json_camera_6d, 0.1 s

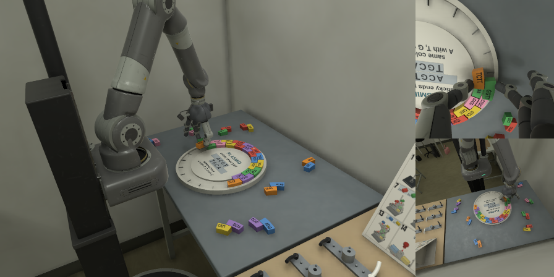R -25 2 1393, 8 87 49, -51 -39 77, 44, tips 0 -35 176, 30 98 175, 0 32 178, -30 102 174. Base. Camera 720, -9 -88 -47
{"arm": {"position": [-0.025, 0.002, 1.393], "rotation": [-0.858, 0.309, -0.410, -0.507, -0.386, 0.770], "gripper": 0.044, "thumb": [0.000, -0.035, 0.176], "index": [0.030, 0.098, 0.175], "middle": [0.000, 0.032, 0.178], "ring": [-0.030, 0.102, 0.174]}, "base": [0.000, 0.000, 0.000]}

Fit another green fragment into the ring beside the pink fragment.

{"arm": {"position": [-0.025, 0.007, 1.397], "rotation": [-0.858, 0.310, -0.411, -0.508, -0.386, 0.770], "gripper": 0.029, "thumb": [0.000, -0.026, 0.174], "index": [0.030, 0.098, 0.175], "middle": [0.000, 0.017, 0.174], "ring": [-0.030, 0.101, 0.174]}, "base": [0.000, 0.000, 0.000]}
